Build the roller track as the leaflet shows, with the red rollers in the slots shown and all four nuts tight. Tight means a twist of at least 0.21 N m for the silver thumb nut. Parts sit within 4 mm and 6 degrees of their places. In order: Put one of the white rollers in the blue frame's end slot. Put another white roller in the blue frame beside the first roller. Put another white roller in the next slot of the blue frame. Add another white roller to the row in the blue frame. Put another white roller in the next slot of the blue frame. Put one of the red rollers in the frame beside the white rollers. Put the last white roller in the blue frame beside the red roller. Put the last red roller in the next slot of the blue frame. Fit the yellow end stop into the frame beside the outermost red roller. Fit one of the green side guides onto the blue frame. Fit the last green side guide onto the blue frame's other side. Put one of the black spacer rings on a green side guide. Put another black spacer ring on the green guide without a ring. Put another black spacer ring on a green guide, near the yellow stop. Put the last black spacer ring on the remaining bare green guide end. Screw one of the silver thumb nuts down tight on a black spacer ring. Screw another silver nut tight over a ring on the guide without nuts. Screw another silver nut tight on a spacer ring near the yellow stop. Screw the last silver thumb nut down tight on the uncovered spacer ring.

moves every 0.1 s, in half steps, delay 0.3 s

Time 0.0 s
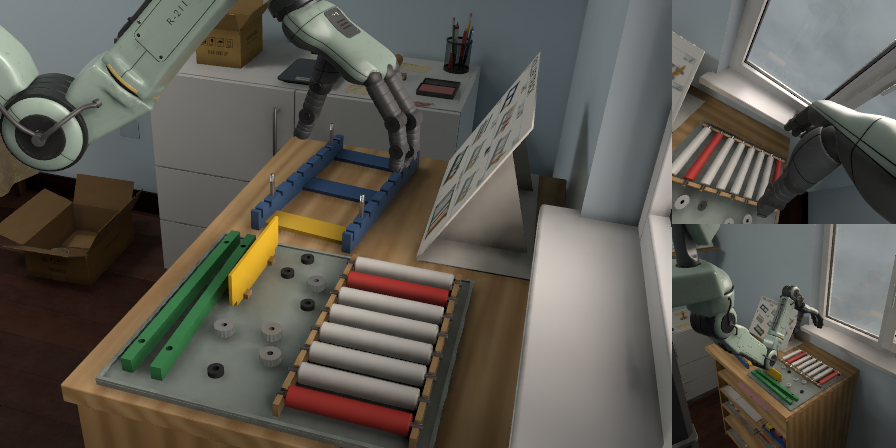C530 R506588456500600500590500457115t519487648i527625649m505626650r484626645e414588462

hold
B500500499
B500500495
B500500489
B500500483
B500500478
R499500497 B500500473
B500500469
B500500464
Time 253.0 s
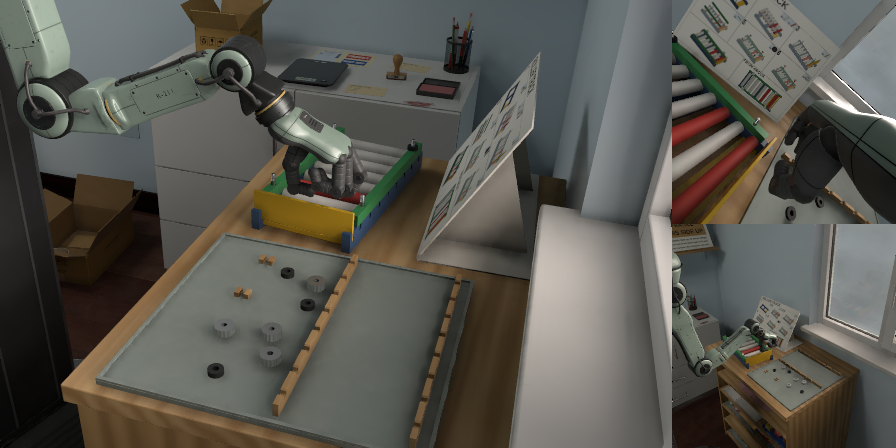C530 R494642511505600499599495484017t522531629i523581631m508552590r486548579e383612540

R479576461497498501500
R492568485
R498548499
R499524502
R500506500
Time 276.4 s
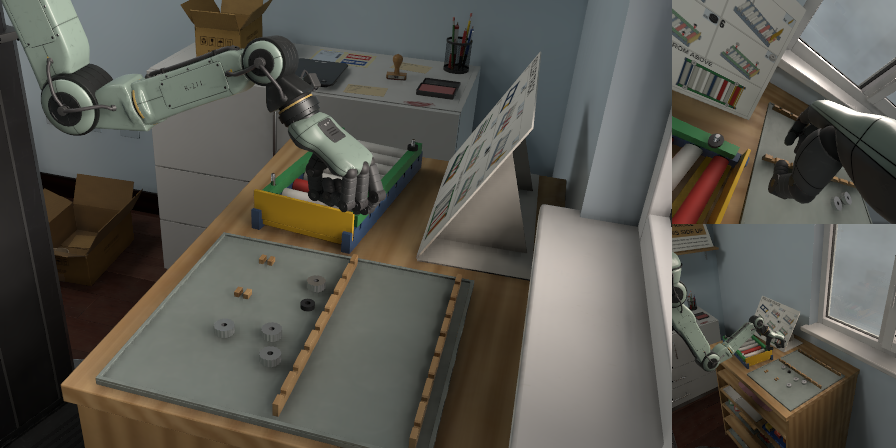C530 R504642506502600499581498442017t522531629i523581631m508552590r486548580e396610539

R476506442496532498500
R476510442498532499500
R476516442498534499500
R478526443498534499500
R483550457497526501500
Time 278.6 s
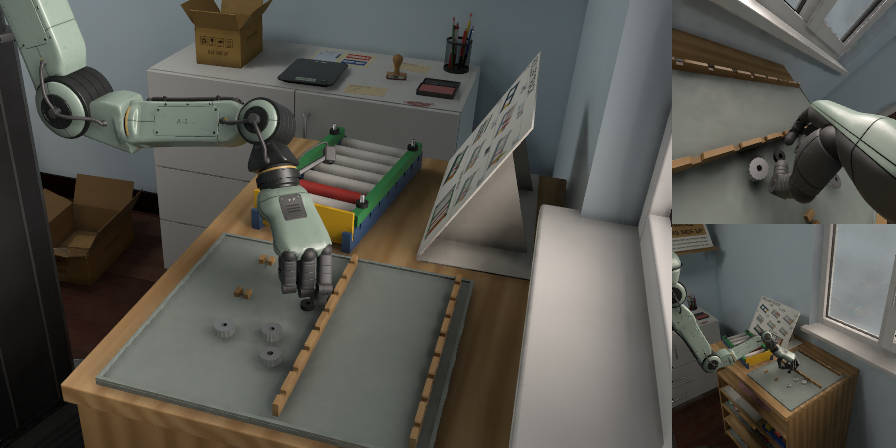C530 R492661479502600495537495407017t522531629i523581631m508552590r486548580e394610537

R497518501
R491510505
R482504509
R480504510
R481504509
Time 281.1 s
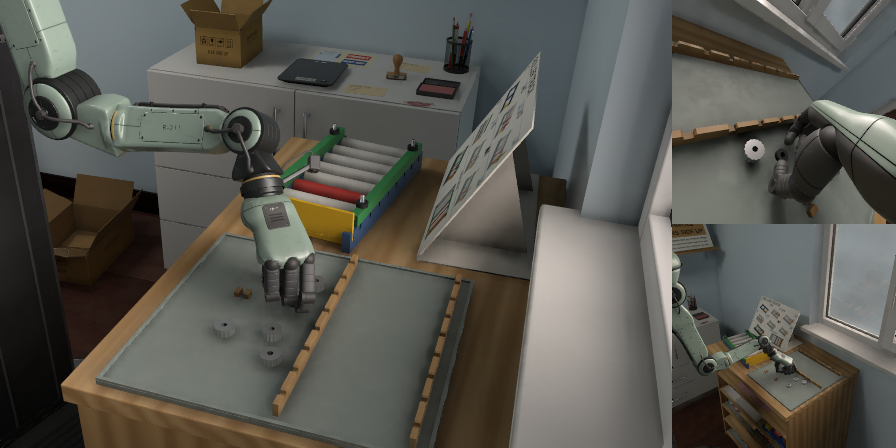C530 R487666478502600495537495407017t522531629i523582631m508552590r486548580e390611538

R500504500t500505500i501494499
R498504499
Ri500495500
Ri500496501
Ri500496501
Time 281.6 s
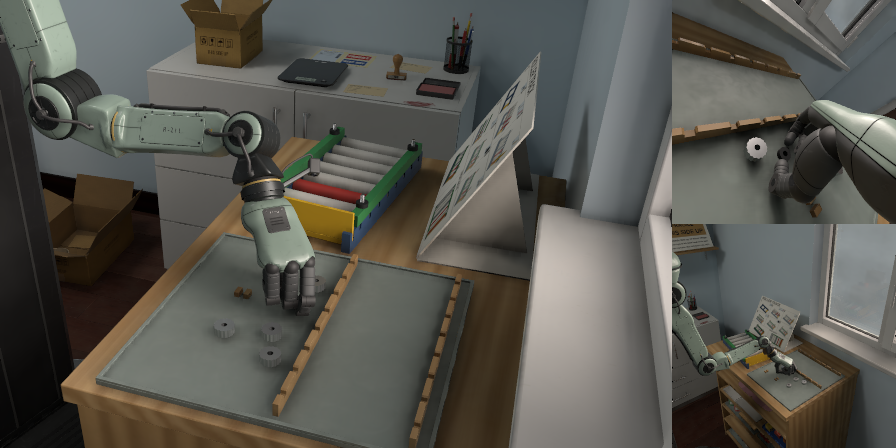C530 R487666478502600495537495407012t522534628i524578630m508552590r486548580e390611538

Ri500499500
Rt500498500m500500499r500500499
Rm500500498r500500498
Rt500500501i500499499
R500502500t500500501i500499500
Rm500500499
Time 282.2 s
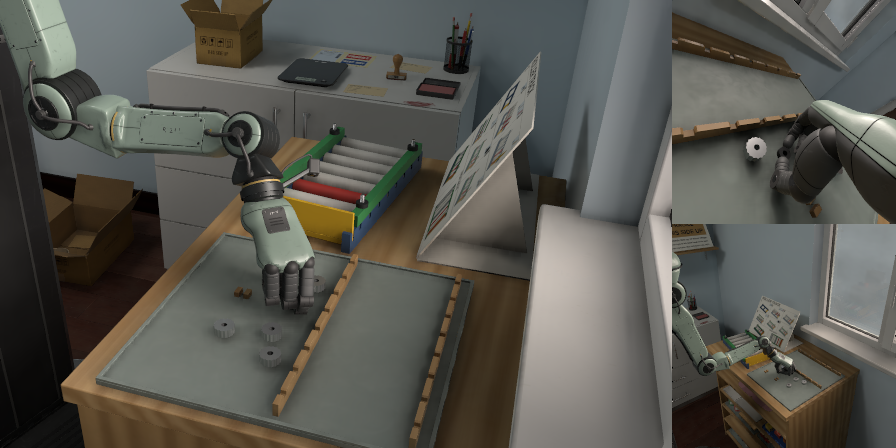C530 R487666478502600495537495407009t523535628i524574630m508552588r486548578e390611538

hold
R500502500i500499500r500501499
R500494500
R499486502
R500482500t500501499
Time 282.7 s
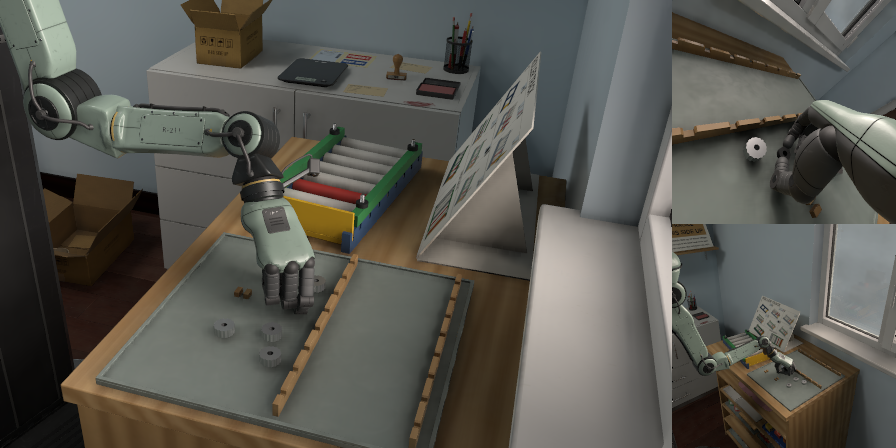C530 R487666478502600495537495407008t522536628i524574631m508552587r486548578e390611538

R500482500
R500480500
R500478500i500499499
R500462500
R501444503
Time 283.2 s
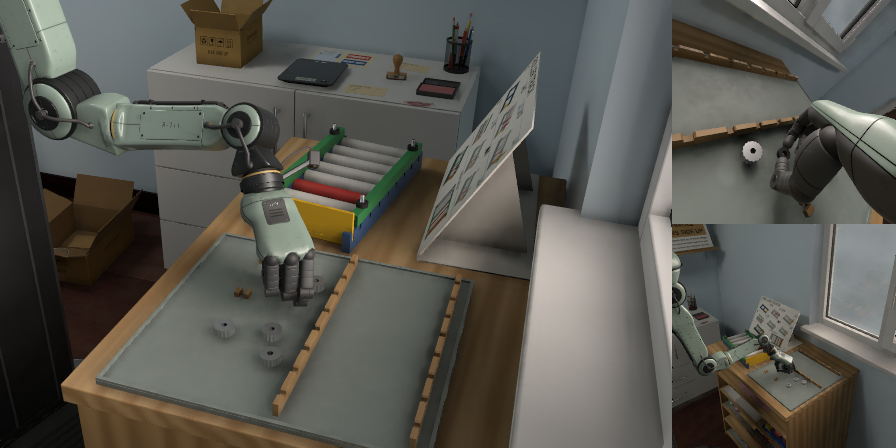C530 R487661478502600495537495407008t523536628i524573631m508552587r486549577e390611538

R498428519i500499500
R494424541
R488442567501500503500
R484466585
R483484596504500502500
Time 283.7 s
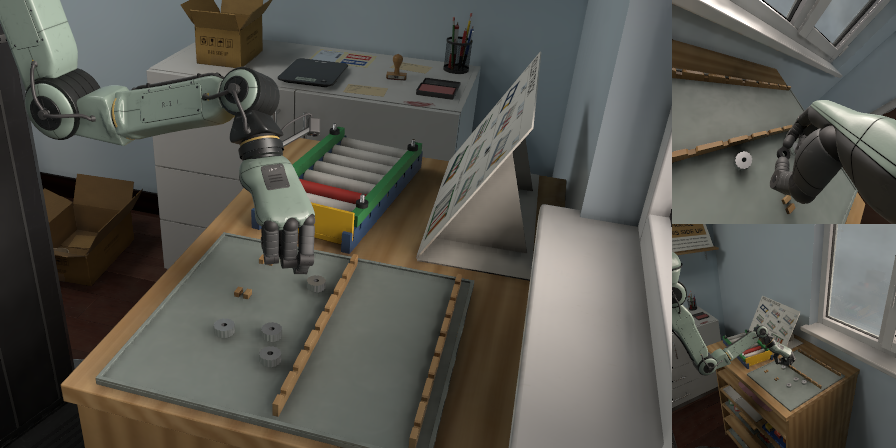C530 R486644484503600495537494407008t523536628i524573631m508552587r486549577e390611538

R484496601
R484500601504500502500
R482502600
R484502601505500503500
R484504601
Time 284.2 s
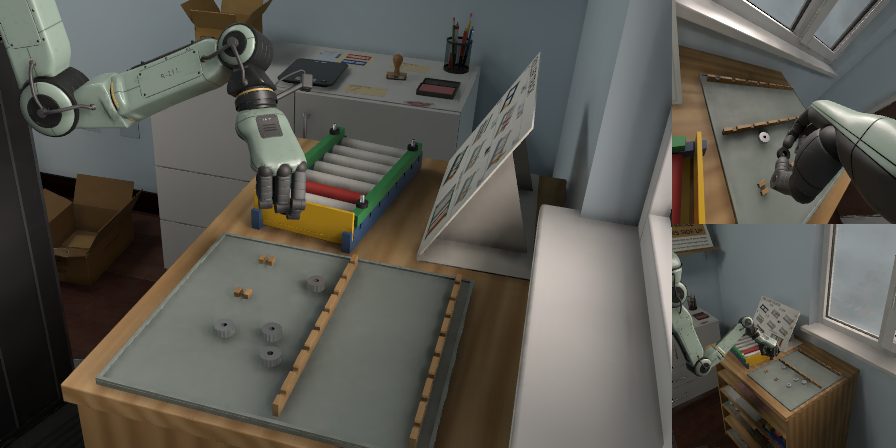C530 R481640511502600496537496407008t523536628i524573631m508552587r486549577e384612544

R484502601
R483504602503500504500
R484508601505500504500
R485512592
R490522564504500502500
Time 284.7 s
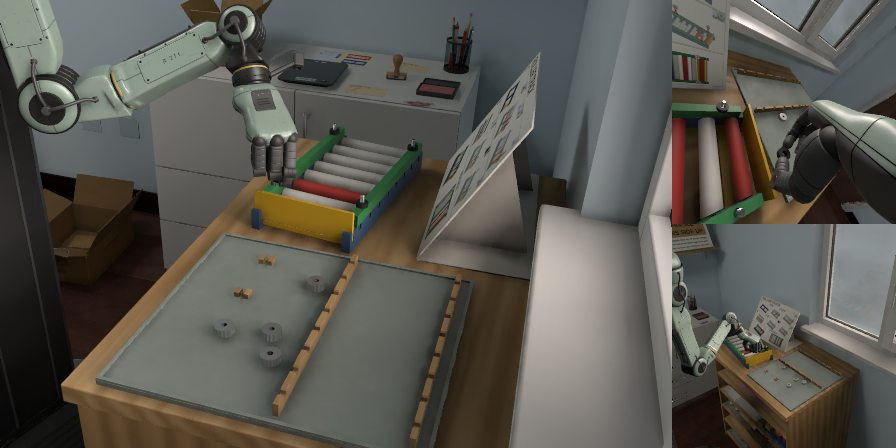C530 R477640536501600498536497407008t523536628i524573631m508552587r486549577e382613549

R494530531
R498520510
R498508504
hold
hold
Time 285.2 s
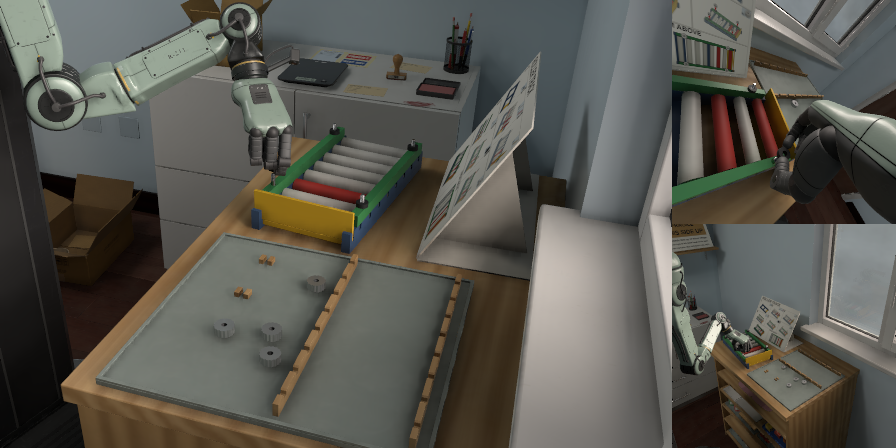C530 R474645551500600499536499407008t523536628i524573631m508552587r486549577e382613551

hold
R498504499498500499500
R499506497
R498506499
R500506500
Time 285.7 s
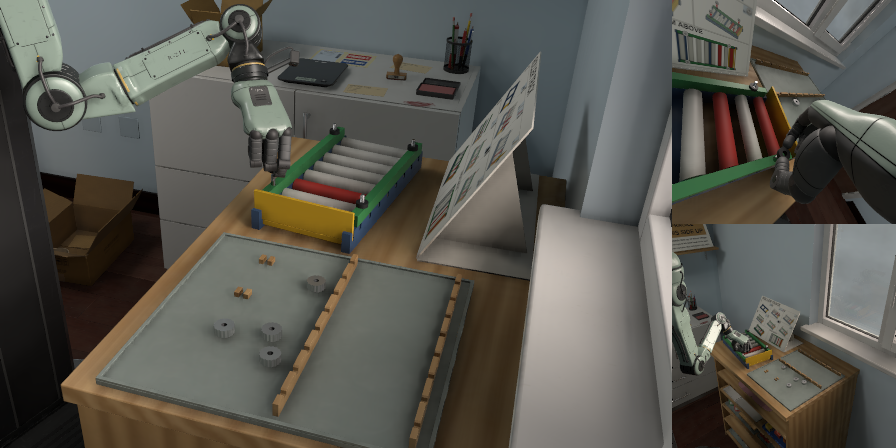C530 R474646551500600499536499407008t523536628i524573631m508552587r486549577e381613551

R500508500
R501510498500502500500
R500514500
R500516500
R500516500
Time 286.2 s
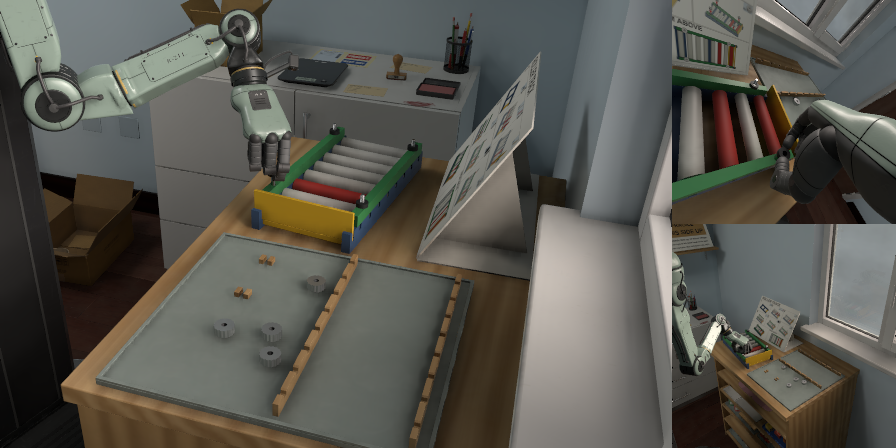C530 R474648551500600499535499407008t523536628i524573631m508552587r486549577e381613550

R500514500
R498510499
hold
Rt500499500i500501500
R500500500
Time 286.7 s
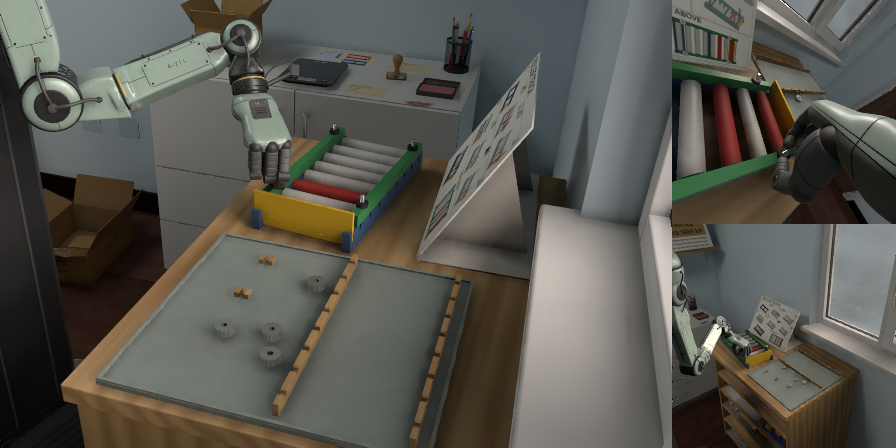C530 R474652551500600499535499407008t523536628i524573631m508552587r486549577e380613550

Rt500498500i500501500
Ri500502500
Rt500497500i499504500
Rt500496501i499507500m500500501r500500501
Rm500500502r500499502
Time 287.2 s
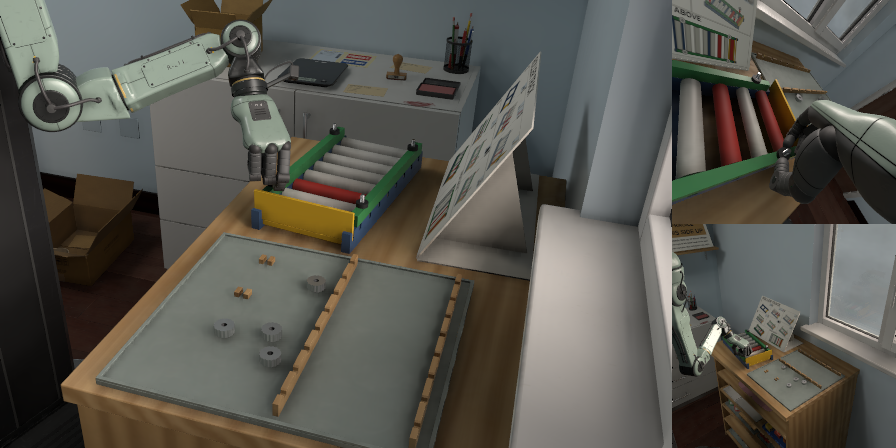C530 R474652551500600499535499407011t523534628i524575631m508552587r486549577e380613550

Rt500499500
Rt500501500r500500502
Rr500500501
Rm499500501
hold
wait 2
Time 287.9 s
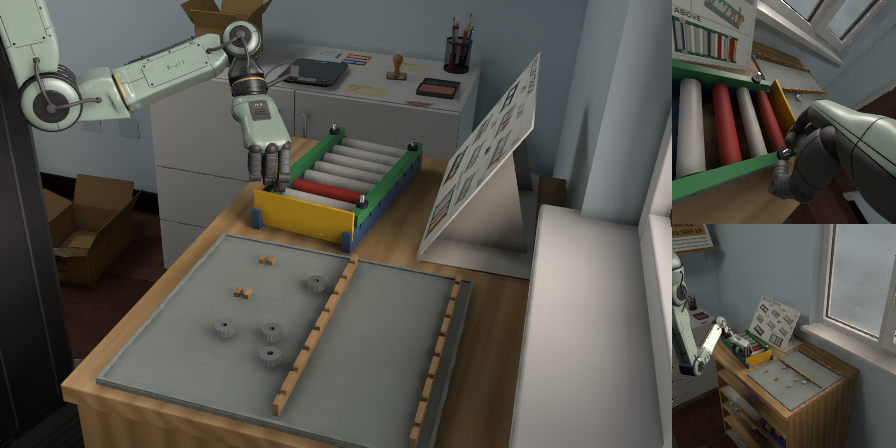C530 R474652551500600499536499407017t522531629i523582631m507552590r486548580e380613550

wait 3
R500480500
R500458500
R500440500
R500430500501500498500
R500438500
R500458500
R500480500
